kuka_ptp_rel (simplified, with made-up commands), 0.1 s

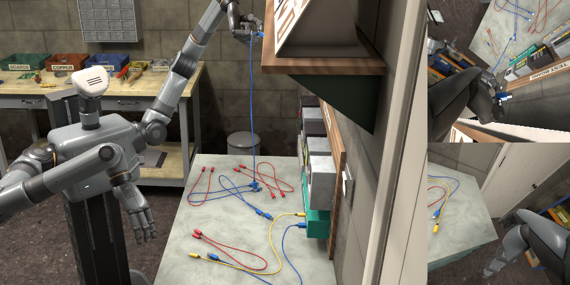R joints 79 58 -48 112 -113 95 -115, 503 -50 201, 0 0 -100, 100 0 0, 96, tips 17 -13 122, 29 106 123, 6 107 125, -18 107 121. L joints 15 141 13 43 -45 100 29, 387 501 657, 86 46 -23, -9 57 82, 1, tips 17 -34 107, 25 -57 110, 6 -45 64, -14 -43 56. Torso joints 565. Base. Camera 1508 -472 1002, -74 51 -45, 58 82 -3

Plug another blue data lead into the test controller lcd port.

R: PTP_REL {A1 -0.07, A2 0.10, A3 0.04, A4 0.04, A5 0.03, A6 -0.06, A7 -0.04}
L: PTP_REL {A1 1.01, A2 0.03, A3 0.34, A4 2.81, A5 0.21, A6 -0.52, A7 2.35}
L: GRIP(0.0)
